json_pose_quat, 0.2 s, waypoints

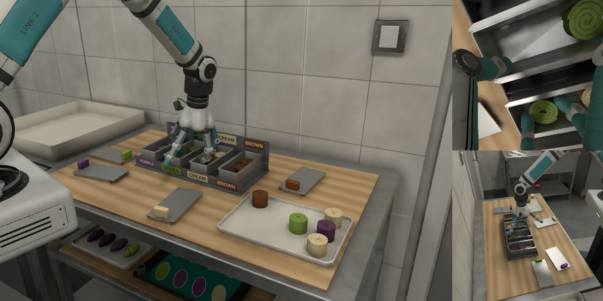R 595 118 71, -6 11 -99, 49 -86 -13, 69, tips 0 -41 147, 110 -36 132, 25 34 147, -25 35 147, -112 -36 130. Base. Camera -31 -641 492, 65 65 -39, 70 -71 -2
{"arm": {"position": [0.595, 0.118, 0.071], "rotation": [0.063, -0.965, -0.253, 0.014], "gripper": 0.069, "thumb": [0.000, -0.041, 0.147], "index": [0.110, -0.036, 0.132], "middle": [0.025, 0.034, 0.147], "ring": [-0.025, 0.035, 0.147], "little": [-0.112, -0.036, 0.130]}, "base": [0.000, 0.000, 0.000]}

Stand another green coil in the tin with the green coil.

{"arm": {"position": [0.595, 0.118, 0.106], "rotation": [0.065, -0.967, -0.245, 0.014], "gripper": 0.066, "thumb": [0.000, -0.042, 0.147], "index": [0.113, -0.037, 0.128], "middle": [0.023, 0.034, 0.147], "ring": [-0.023, 0.035, 0.146], "little": [-0.113, -0.036, 0.129]}}
